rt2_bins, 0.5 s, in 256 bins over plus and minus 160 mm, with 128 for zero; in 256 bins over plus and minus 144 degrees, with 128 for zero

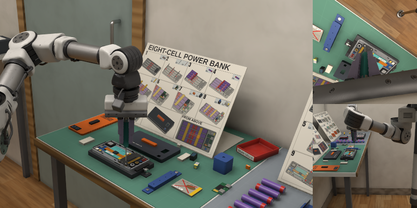R 597 -52 960, 0 0 -100, -88 48 0, 14. Base. Camera 132 -912 1466, 51 77 -38, 84 -53 3

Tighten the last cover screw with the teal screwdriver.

0 128 128 124 128 128 127 255 128 128 128
